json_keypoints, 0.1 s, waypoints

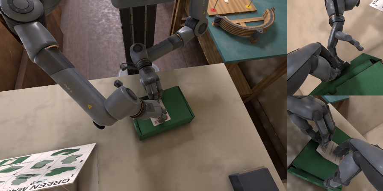R 555 -83 908, 1 -12 -99, -6 99 -12, 76, tips 16 0 124, 28 92 125, 6 93 124, -17 93 121. L 486 -46 908, 75 12 -65, -64 -10 -76, 0, tips 17 -39 123, 24 -52 123, 6 -52 124, -13 -50 121. Base. Camera 776 -146 1520, -45 10 -89, 20 98 1
{"right": {"points": [554.0, -68.6, 1026.8, 558.4, -130.9, 913.6, 552.3, -35.6, 901.8], "thumb": [16.5, 0.0, 123.6], "index": [27.7, 92.1, 125.0], "middle": [5.6, 93.3, 124.5], "ring": [-16.8, 93.4, 120.9]}, "left": {"points": [396.0, -60.6, 985.9, 479.8, -47.0, 900.5, 492.6, -45.0, 915.7], "thumb": [17.2, -38.9, 122.7], "index": [24.0, -52.4, 123.1], "middle": [5.6, -52.0, 124.3], "ring": [-12.9, -50.2, 120.6]}, "base": [0.0, 0.0, 0.000]}

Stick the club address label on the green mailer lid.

{"right": {"points": [553.1, -68.9, 1015.4, 557.6, -132.6, 902.8, 551.8, -36.8, 890.0], "index": [28.1, 93.8, 124.9], "middle": [5.6, 93.5, 124.5], "ring": [-17.1, 93.6, 120.8]}, "left": {"points": [396.4, -60.5, 986.2, 480.5, -47.1, 901.2, 493.2, -45.1, 916.4], "thumb": [17.7, -45.7, 120.8], "index": [24.1, -48.8, 121.6], "middle": [5.6, -49.3, 123.3], "ring": [-12.9, -49.2, 120.0]}, "base": [0.5, 0.0, 0.000]}
